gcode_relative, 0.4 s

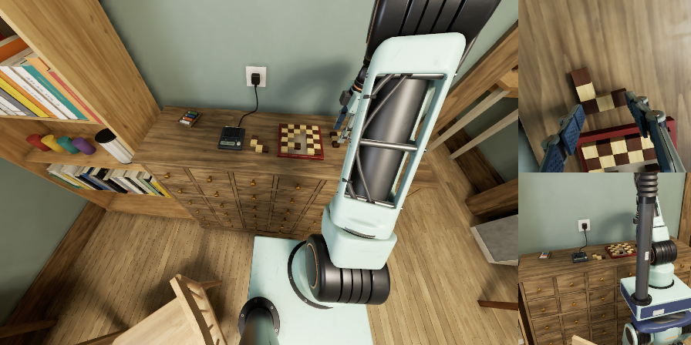R 531 -129 56, 0 0 -100, -100 -5 0, 65. Base. Head 6 57. Camera -11 142 547, 54 5 -84, 10 -100 0

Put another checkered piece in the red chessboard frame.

G91 G1 X0.0 Y0.5 Z-9.7 A0.0 B0.0 C0.2 S91.1
